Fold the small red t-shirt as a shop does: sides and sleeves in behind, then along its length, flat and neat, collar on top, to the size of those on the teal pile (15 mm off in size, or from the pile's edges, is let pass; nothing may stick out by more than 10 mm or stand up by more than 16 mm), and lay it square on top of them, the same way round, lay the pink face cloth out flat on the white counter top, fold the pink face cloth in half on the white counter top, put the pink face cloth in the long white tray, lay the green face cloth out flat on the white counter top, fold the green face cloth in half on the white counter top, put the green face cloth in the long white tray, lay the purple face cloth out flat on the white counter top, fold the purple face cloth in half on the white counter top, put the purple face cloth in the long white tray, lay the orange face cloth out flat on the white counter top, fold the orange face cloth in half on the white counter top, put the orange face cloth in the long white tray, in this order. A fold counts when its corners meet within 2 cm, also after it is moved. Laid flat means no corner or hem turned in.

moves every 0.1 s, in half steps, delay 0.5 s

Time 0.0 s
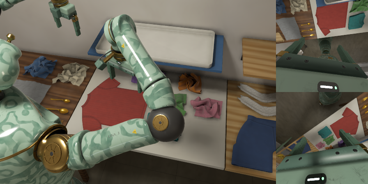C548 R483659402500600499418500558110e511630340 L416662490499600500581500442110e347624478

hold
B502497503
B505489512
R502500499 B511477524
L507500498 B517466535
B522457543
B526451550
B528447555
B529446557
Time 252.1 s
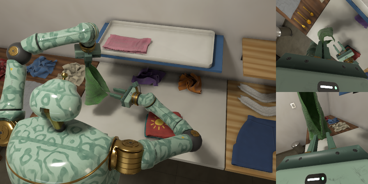C548 R455748473411511544544500590028e546737390 L432701474480596518596516521003e373659450

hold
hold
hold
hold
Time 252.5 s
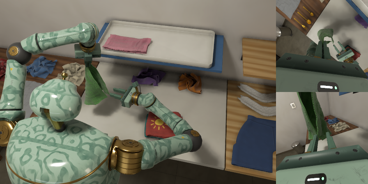C548 R455748473411511544544500590028e546737390 L432701474480596518596516521003e373659450

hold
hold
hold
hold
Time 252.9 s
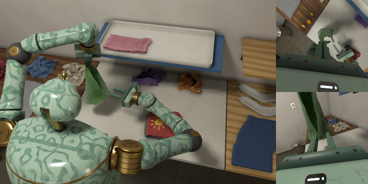C548 R455748473411511544544500590028e546737390 L432701474480596518596516521003e373659450

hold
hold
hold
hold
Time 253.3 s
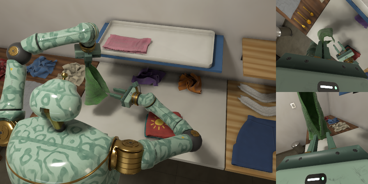C548 R455748473411511544544500590028e546737390 L432701474480596518596516521003e373659450

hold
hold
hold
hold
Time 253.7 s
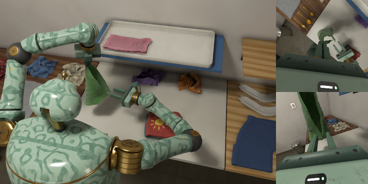C548 R455748473411511544544500590028e546737390 L432701474480596518596516521003e373659450

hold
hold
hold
R498498493501508502497
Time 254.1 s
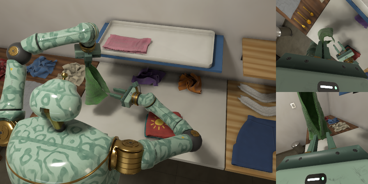C548 R455748473411511544544500590028e546737390 L432701474480596518596516521003e373659450

R497498489503516503495
R494498484503520503500
R494498486501522502500
R494500486501522502500
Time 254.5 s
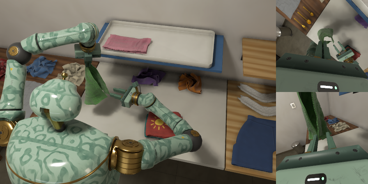C548 R455748473411511544544500590028e546737390 L432701474480596518596516521003e373659450

R496500486501520502500
R497500491501512502500
R497498497500504500497
R490500505500500500500
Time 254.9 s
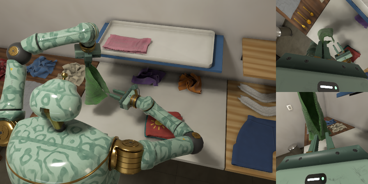C548 R455748471416509554554500584023e548736386 L432701474480596517596516521003e373659450

R484502512
R478502516
R478500516
R478500516
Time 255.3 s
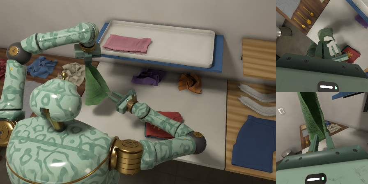C548 R454748469423507563564500577021e550734386 L432701474480596518596516521003e373659450

R481500515
R487502509
hold
hold
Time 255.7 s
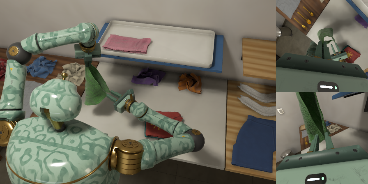C548 R450748471423507563563500577020e547734391 L432701474480596518596516521003e373659450

hold
hold
R500498500
hold
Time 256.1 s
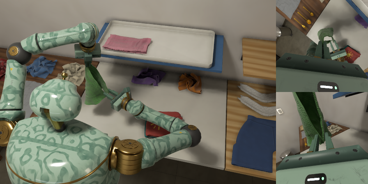C548 R447749474423507563563500577020e545734394 L432701474480596518596516521003e373659450

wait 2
R502498501500500500496
R504498501500500500488
R504498501
R502498501500500500497
hold
R500498500
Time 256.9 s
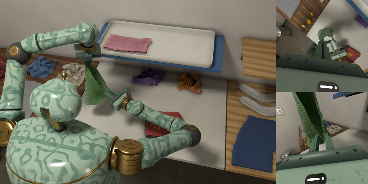C548 R447749474423507563563500577020e546734394 L432701474480596518596516521003e373659450

R500498500
hold
hold
hold
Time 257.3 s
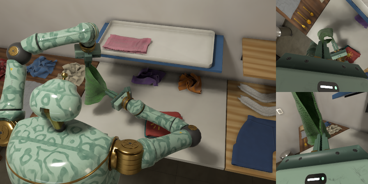C548 R448748474423507563563500577004e546734394 L432701474480596518596516521003e373659450

hold
hold
hold
hold
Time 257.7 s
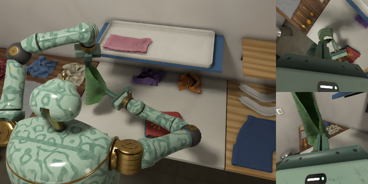C548 R448748475423507563563500577004e546734394 L432701474480596518596516521003e373659450

hold
R505496497499490498500 L498500501502508501500
R511492497498480493500 L495500503502516501500
R518490497496474493500 L495500503502520501500
R518488497496474493500 L495498503502522501500
R518486497498474493490 L494500505504524501500
R518486497498474493500e502482513 L494500505504526501500
R518486497496472493500e501476517 L494500507504526501500
R520484497496472493500 L494502505504528501500
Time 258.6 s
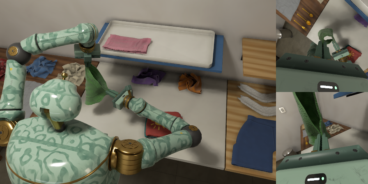C548 R450747474418510556556499583003e546733393 L432701475481596520598517514003e371660451

R518482495496474493500 L494502505504530501500e481512509
R518482495497476491500 L494504507504530501500
R518482495498486487500 L492504506503532503500
R518484497499498481500 L492504506503530503500
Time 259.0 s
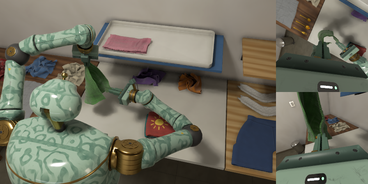C548 R453745474409515539540499592003e547730395 L431701476484596525598517497003e368663453

L495502503502518501500
R503494497500502494500
L501500498500502500500
hold
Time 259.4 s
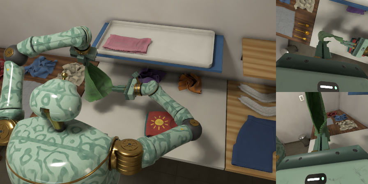C548 R458741474405522523523500597003e546725398 L430702477489595530595518476003e364667455

hold
hold
hold
hold
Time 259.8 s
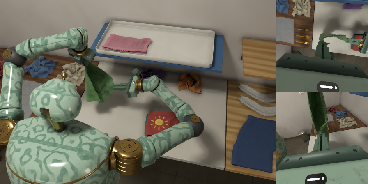C548 R459740473407529524524498597003e548721398 L429702478492594532592519466003e363669456

R499500498500498500500
hold
hold
hold
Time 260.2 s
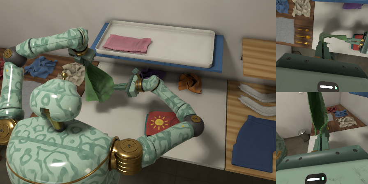C548 R459740473407529524524498597003e548721398 L429703478492594532592519465003e363669456

hold
hold
hold
hold
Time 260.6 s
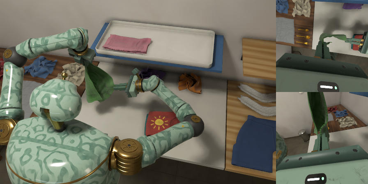C548 R459740473407529523523498597003e548721398 L429703478492594532592519465003e363669456

hold
hold
hold
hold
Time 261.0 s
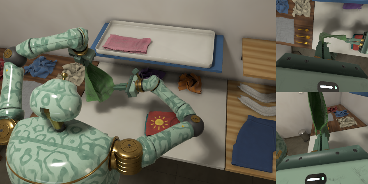C548 R459740473407529523523498597003e548721398 L429703478492594532592519465003e363669456

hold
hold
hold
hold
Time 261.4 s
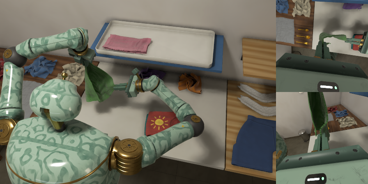C548 R459740473407529523523498597003e548721398 L429703478492594532592519465003e363669456

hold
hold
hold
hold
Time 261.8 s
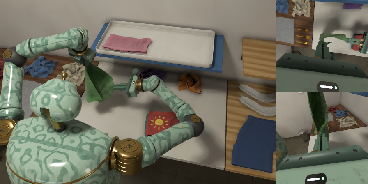C548 R459740473407529523523498597003e548721398 L429703478492594532592519465003e363669456

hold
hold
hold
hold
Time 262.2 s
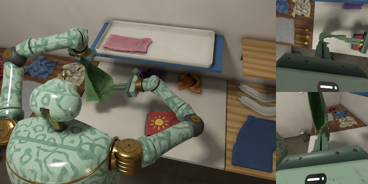C548 R459740473407529523523498597003e548721398 L429703478492594532592519465003e363669456

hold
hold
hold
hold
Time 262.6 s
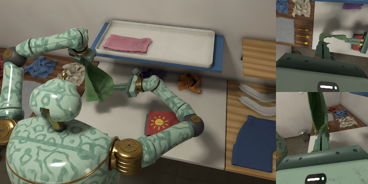C548 R459740473407529523523498597003e548721398 L429703478492594532592519465003e363669456

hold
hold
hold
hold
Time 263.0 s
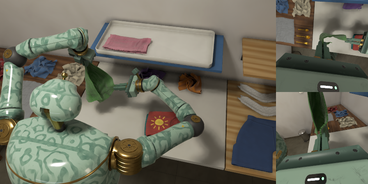C548 R459740473407529523523498597003e548721398 L429703478492594532592519465003e363669456

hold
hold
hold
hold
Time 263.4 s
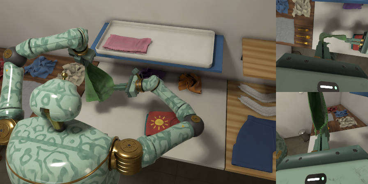C548 R459740473407529523523498597003e548721398 L429703478492594532592519465003e363669456

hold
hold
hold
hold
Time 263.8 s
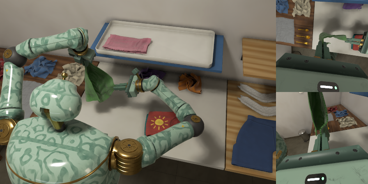C548 R459740473407529523523498597003e548721398 L429703478492594532592519465003e363669456

R507492498500502492500 L498502501502514501500
R513484498499506481500 L494506505504528501500
R518480497501506475500 L491508508506534502500
R518480497501506475500 L489508507506536502500
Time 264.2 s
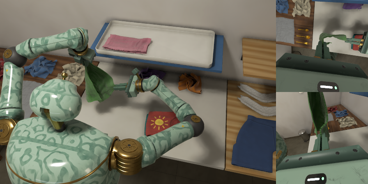C548 R459740473407529523523498597003e548721398 L429703478492594532592519465003e363669456

R518482497499506475500 L492510506504536501500
R516482496499506475500 L494510507504536501500e478532510
R515482498501506475500 L491512508504536501500
R513482498501506477500 L491512508505536504500
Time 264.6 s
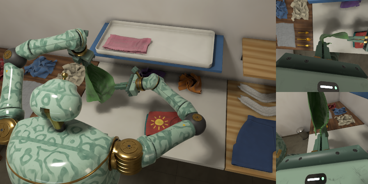C548 R462737473411539526526496596003e549715397 L428704479497594535585521451003e360673458

R513482498499508477500 L491514508505536504500
R513480498499506475500 L494514507504536501500
R511482497501506475500 L492516506504534501500
R511482497501506475500 L491516508504534501500
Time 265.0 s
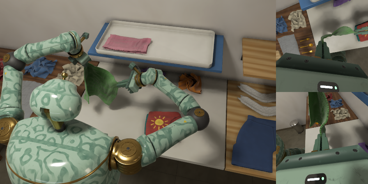C548 R465734473421553529529491595003e550705397 L427706480506593537569523431003e355680461

R511482499501506477500 L491516508504534501500
R509482498499506477500 L492516506503532503500e490552505
R507484498499508475500e484452506 L494516507505530504500e494550505
R507484498501508475500e481452507 L494518505504530501500
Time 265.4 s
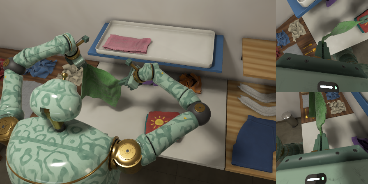C548 R468730472432566533531486594003e550696397 L425709482515592537548526417003e352690463

R506484500501506475500e481456507 L494516505504530501500
R504486499501506477500e478460510 L494516507504530501500
R504486499501506477500 L494518507503528503500
R502488499499506475500 L494518505503526503500
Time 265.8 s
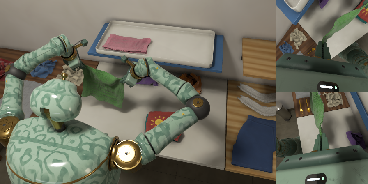C548 R470727472446577535533481592003e547687398 L424713483522591535527529408003e350700464

R500488500499508475500 L495514503504524501500
R500488500501508475500 L494514505502522501500
R500488500501506477500 L494514505502520501500
R501490498500506479500 L497512503502518501500
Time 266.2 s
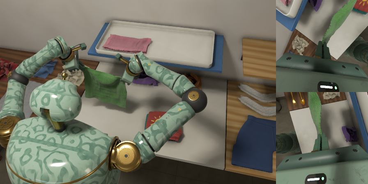C548 R471724472461584538533475591003e543679399 L423716485529590532506531405003e348709463

R501492498500504485500 L498508499502512501500
hold
hold
R500500500
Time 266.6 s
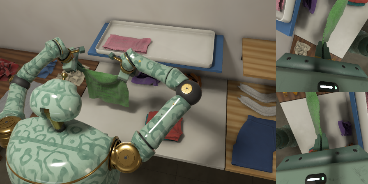C548 R471722472478590539532469589003e537670402 L422720486533590528490533406003e348716463

hold
hold
hold
hold
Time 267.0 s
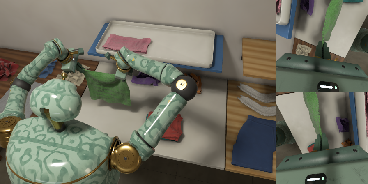C548 R472721472485591539532467589003e534668402 L422721486535590527485534407003e348718462

hold
hold
hold
hold
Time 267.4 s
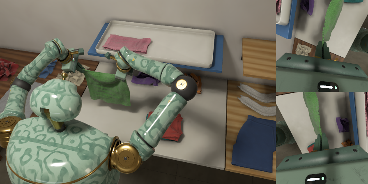C548 R471721473485591539532467589003e534668403 L422721486534590527485533407003e348718462

R503514505507502498500 L500514508506498500500
R506528514512504495500 L501528517511496497500
R508540521517504493500 L504538522516496496500
R509542526519504491500 L505540526518494495500e518574482
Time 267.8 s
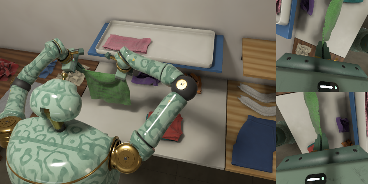C548 R471721473485591539532467589003e534668403 L422721486534590527485533407003e348718462

R512542531521506492500 L505542531521494494500
R512542535523506492500 L506544535523494494500
R512540537523506492500 L505542539522492496500
R511536539523506492500 L507538540522492496500
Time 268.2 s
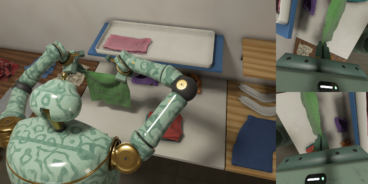C548 R473726475488588545533460586003e535669404 L422726489535587534488540409003e348725461

R511530539521506492500 L508534538522492496500
R510526536521506492500 L508528538522494496500e520554466
R509522534519504493500 L506522535520494496500
R508518528516504494500 L506520529516496496500
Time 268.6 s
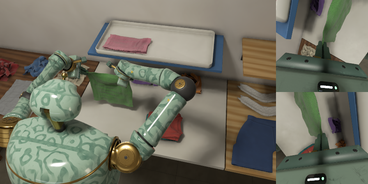C548 R475735482495581558533446577003e534673407 L424735496537580548494553416003e354742455

R505526512 L503528511
R500536494 L498538493
R495542482498500499500e498512508 L495542482500500500500
R495542475496500499500 L494540477498500501500
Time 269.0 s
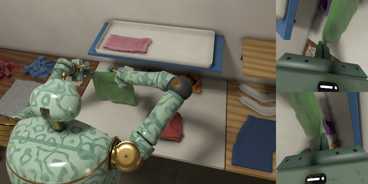C548 R477741490501572569532434568003e532677411 L425741504537571560499565424003e358753449

R493538473496498501500 L493538473496500501500
R492538471493498502500 L492536471493502502500
R493534469491498502500 L493534467491502502500
R491534466491498502500 L491534466491502503500
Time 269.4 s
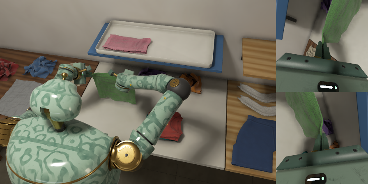C548 R477749490503570572532432565003e531681414 L425748504537568563500568426003e355757445

R492534464491498503500 L491534466491504503500
R492534464489498503500 L491534466491504503500
R489534466487498502500 L491532466489504503500
R489532466487498502500 L491532466489504503500e491514481
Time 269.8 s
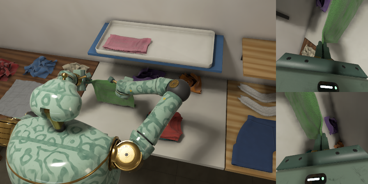C548 R476757484501573568532435569003e532684414 L424756499537571559499564423003e352761440

R489532466487496502500 L489532466487504502500
R492532464487496502500 L492532464487504502500
R492532464487498502500 L490532464488502505500
R492532464487498502500 L492532464488502505500
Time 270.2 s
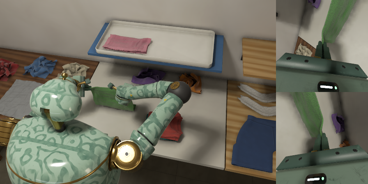C548 R474764477499578562532441574003e533687415 L422763491537576553496559419003e349764437

R489534466487498502500 L491532466489504503500
R491534466487498500500 L491532466489504503500
R491532466487498500500e491510508 L489532466489504503500
R490532464487496502500e496508505 L491532466489504503500
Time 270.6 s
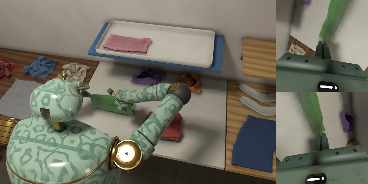C548 R472771470497584555531449580003e533690415 L420770484537581545492551414003e346766433

R489534466489496503500 L491534466489504503500
R491534466489498503500 L491536466489502503500
R491532466489498501500 L491534468489502503500
R491534466489498501500 L491534466489504503500e491508474
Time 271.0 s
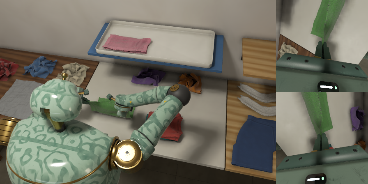C548 R470778463495588547531456585003e533693416 L418777477536585538489544411003e343768429

R491534466491498502500 L491532466491504503500
R491534466491498502500 L491534466493502502500
R491534466492498500500 L491534466493502502500
R491532466492500500500 L489532466493502502500
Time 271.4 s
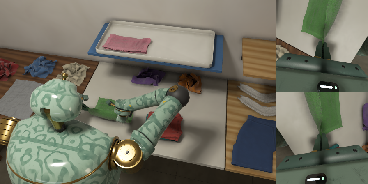C548 R468785456493591540530464588003e532696417 L417784470535589530487536408003e340769425

R491532466494500500500 L489532466493502502500
R492532464494500500500 L491532466495502503500
R492534464494498500500 L491532466495502503500
R491530468 L491530468
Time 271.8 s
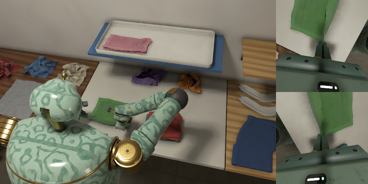C548 R467792449492594534528469591003e531701418 L415791463534591524484531406003e338771419

R494520479 L494520479
R497506491498500499500 L498506491498500499500
hold
hold
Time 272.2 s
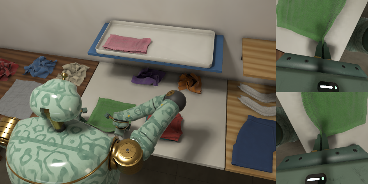C548 R465799441492595530528473592003e530707420 L413798456533592520482527405003e334772414

hold
hold
R502500501
hold
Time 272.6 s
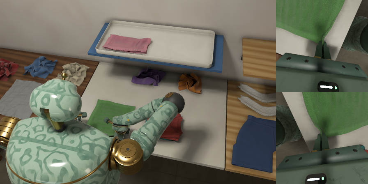C548 R464802439492595529528474593003e529709420 L412801454533593519482525405003e333772411

R502500501
hold
hold
hold
R498500491496500501513 L498502491496500505513
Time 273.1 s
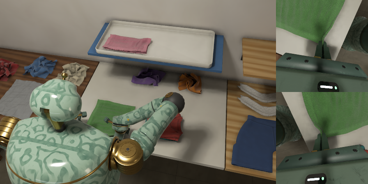C548 R464802439492595529528475593003e529709420 L412801454533593519482525405003e333772411

R496500484490500499517 L496504484493502510517
R494498484486498498500 L494500484490502514500e518502518
R496496484482498499500 L494496486487502517500
R501496484480498498500 L494494486486502519500
R502496480482498499500e492482506 L491496483486502519500
R502496478482498497500e492484506 L489496480487502517500
